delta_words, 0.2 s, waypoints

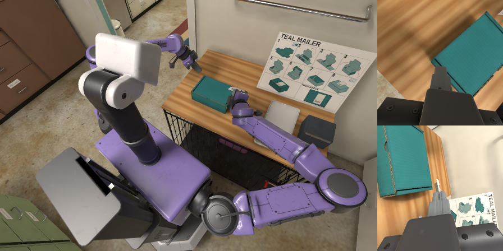R 180 628 564, 6 39 92, 23 -90 36, 0. L 13 662 775, 54 84 6, 10 1 -100, 0. Base. Camera 798, -6 85 53, 100 7 0

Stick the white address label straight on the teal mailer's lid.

R left 52 down 7 away 46 cw 1 close 1 L right 0 tipaway 0 open 1 B500500500
